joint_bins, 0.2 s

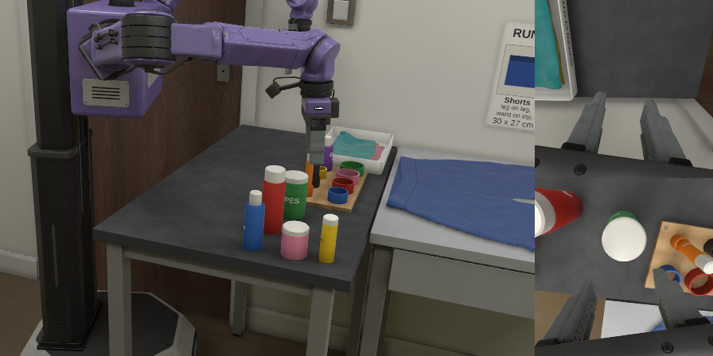R joints 124 65 56 99 -49 -98 58, 519 -359 148, 7 1 -100, -2 100 1, 64. L joints 154 17 13 97 -3 -73 99, 517 244 212, 0 0 -100, -88 47 0, 40. Torso joints 696. Base. Camera 367 -1539 517, 5 94 -34, 100 -2 7

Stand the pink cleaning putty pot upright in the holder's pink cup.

132 144 126 125 125 122 112 173 128 128 128 128 128 128 128 109 128 128 128 128
